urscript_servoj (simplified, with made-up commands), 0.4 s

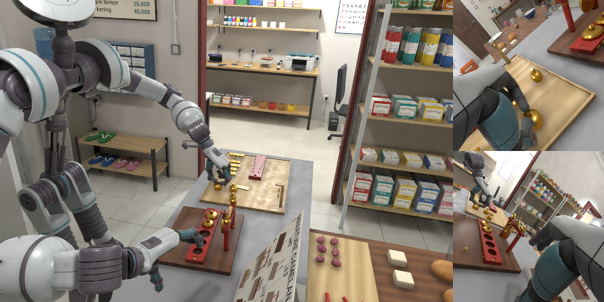R joints 22 50 -2 97 108 -66 -64, 620 -355 994, 22 43 -87, 37 79 49, 119, tips 21 -14 152, 30 130 154, 6 130 154. L joints 36 64 -48 125 30 -56 46, 551 245 892, 5 -2 -100, -96 26 -5, 3, tips 24 -41 133, 27 -75 135, 9 -54 92. Torso joints 544. Base. Camera 909 -969 1620, -24 88 -41, 96 28 4
right: servoj([0.3863, 0.8790, -0.0430, 1.6963, 1.8897, -1.1566, -1.1160])
right: rq_move(0)
right: set_thumb([0.021, -0.014, 0.152])
right: set_index([0.030, 0.130, 0.154])
right: set_middle([0.006, 0.130, 0.154])
left: servoj([0.6230, 1.1100, -0.8403, 2.1869, 0.5256, -0.9822, 0.8006])
left: rq_move(249)
left: set_thumb([0.024, -0.041, 0.133])
left: set_index([0.027, -0.075, 0.135])
left: set_middle([0.009, -0.054, 0.092])
set_torso([0.544])
set_base([0.000, 0.000, 0.0000])

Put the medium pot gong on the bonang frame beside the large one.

right: set_middle([0.006, 0.130, 0.155])
left: servoj([0.6226, 1.1077, -0.8411, 2.1850, 0.5223, -0.9822, 0.8006])
left: rq_move(253)
left: set_thumb([0.024, -0.041, 0.134])
left: set_index([0.027, -0.068, 0.135])
set_base([0.000, 0.000, 0.0001])
